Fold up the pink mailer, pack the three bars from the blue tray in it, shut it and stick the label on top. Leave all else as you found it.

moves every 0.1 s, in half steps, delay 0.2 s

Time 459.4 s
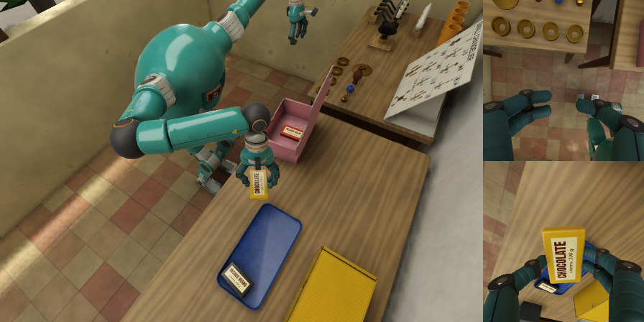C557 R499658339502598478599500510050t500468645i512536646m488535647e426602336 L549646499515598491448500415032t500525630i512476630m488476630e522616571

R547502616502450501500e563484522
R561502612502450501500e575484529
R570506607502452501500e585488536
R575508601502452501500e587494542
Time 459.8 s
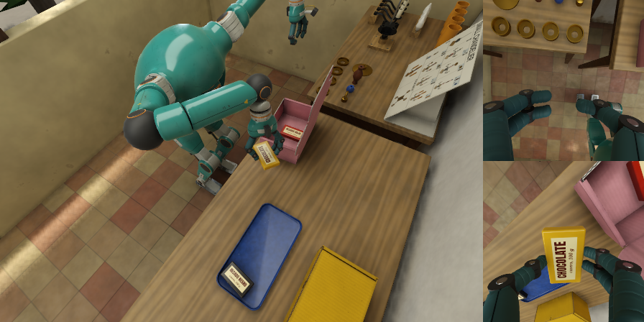C557 R509658365509598481588501547050t500468645i512536646m488535647e439598341 L549646499515598491448500415032t500525630i512476630m488476630e522616571

R578506600502452501500e586500546
R576504600500452500500e584504551
R576506600501452498500e581508557
R571506592501456498500e572510556
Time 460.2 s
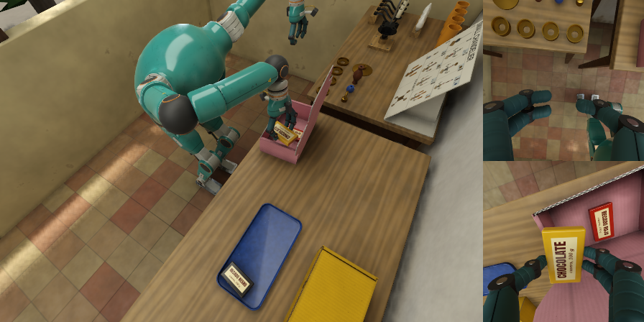C557 R526659387514598486566501575050t500468645i512536646m488535647e458598352 L549647499515598491448500415032t500525630i512476630m488476630e522616571

R542502557501472498500
R515500519
hold
hold
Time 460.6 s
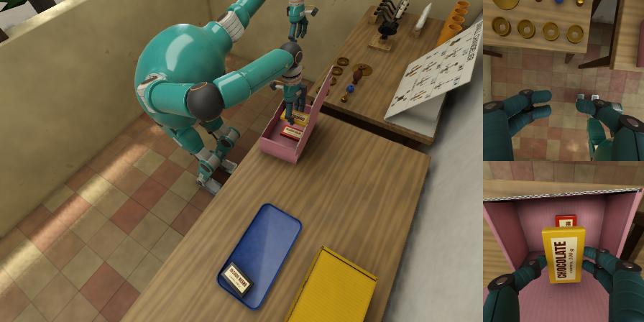C557 R536660400518598489548501588050t500468645i512536646m488535647e468599360 L549647499515598491448500415032t500525630i512476630m488476630e522616571

hold
hold
R498536495
R496574491
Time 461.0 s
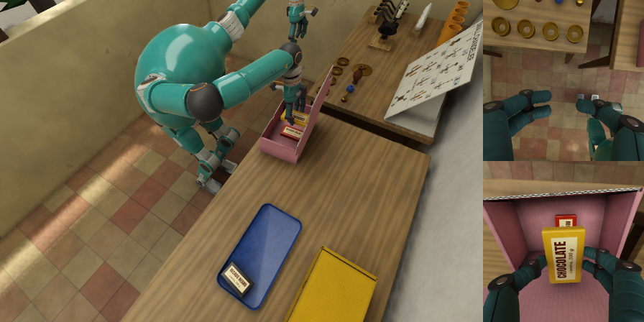C557 R536660400518598490548500588050t500468645i512536646m488535647e468599359 L549647499515598491448500415032t500525630i512476630m488476630e522617571

R496586491e508536486
R499574497e510528494
R499558502
R499538502
